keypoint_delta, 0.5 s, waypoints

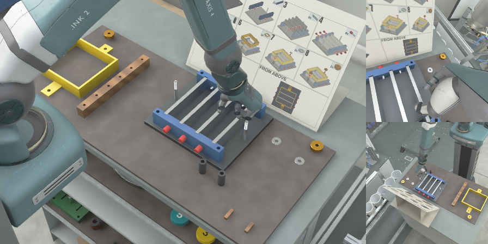R 114 965 901, -35 90 26, 92 38 -7, 20, tips 15 22 124, 16 71 125, 6 44 74. Base. Camera 1079, 0 74 67, 100 0 0

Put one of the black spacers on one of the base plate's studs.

R393528410579534480576503496t500501500i500499500m500500501 B500500500
